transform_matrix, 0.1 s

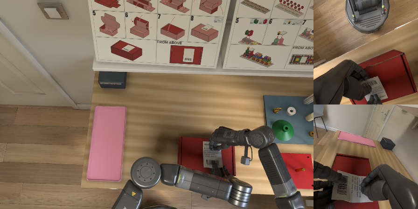R 544 -103 91, -25 9 -96, 26 97 2, 0, tips 15 44 124, 21 54 126, 4 47 123, -12 46 119, -28 53 109. L 470 -107 102, 78 35 -52, 48 22 85, 9, tips 14 -35 125, 21 -59 125, 4 -59 126, -12 -57 121, -27 -59 109. Base. Camera 309 81 1163, 32 8 -94, 23 -97 -1
right matrix: -0.932 0.260 -0.253 0.544 0.245 0.965 0.091 -0.103 0.268 0.022 -0.963 0.091; gripper: 0.000; thumb: 0.015 0.044 0.124; index: 0.021 0.054 0.126; middle: 0.004 0.047 0.123; ring: -0.012 0.046 0.119; little: -0.028 0.053 0.109
left matrix: -0.415 0.476 0.775 0.470 0.910 0.220 0.352 -0.107 -0.003 0.851 -0.524 0.102; gripper: 0.009; thumb: 0.014 -0.035 0.125; index: 0.021 -0.059 0.125; middle: 0.004 -0.059 0.126; ring: -0.012 -0.057 0.121; little: -0.027 -0.059 0.109
base: 0.000 0.000 0.000

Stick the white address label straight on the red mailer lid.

right matrix: -0.928 0.262 -0.264 0.544 0.248 0.965 0.086 -0.105 0.277 0.015 -0.961 0.084; gripper: 0.001; thumb: 0.015 0.048 0.122; index: 0.021 0.052 0.124; middle: 0.003 0.050 0.125; ring: -0.013 0.051 0.122
left matrix: -0.411 0.481 0.774 0.441 0.912 0.217 0.349 -0.113 0.000 0.849 -0.528 0.103; gripper: 0.019; thumb: 0.015 -0.031 0.125; index: 0.021 -0.064 0.125; middle: 0.004 -0.067 0.125; ring: -0.012 -0.062 0.122; little: -0.027 -0.064 0.109
